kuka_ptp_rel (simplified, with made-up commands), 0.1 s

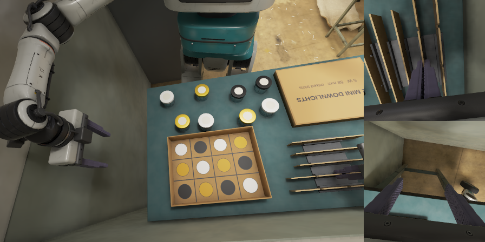R joints 91 37 -84 66 -92 97 -78, 579 -281 939, 0 0 -100, -96 -30 0, 90. L joints 104 60 -122 79 -79 72 -58, 497 443 838, 0 -1 -100, 96 29 0, 2. Torso joints 333. Base. Camera 619 59 1425, -33 -21 -92, -21 97 -14

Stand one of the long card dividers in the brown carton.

R: PTP_REL {A1 0.00, A2 0.04, A3 0.00, A4 0.05, A5 0.01, A6 -0.01, A7 0.01}
L: PTP_REL {A1 0.58, A2 0.17, A3 0.17, A4 0.24, A5 -0.01, A6 0.68, A7 0.09}
L: GRIP(0.0)
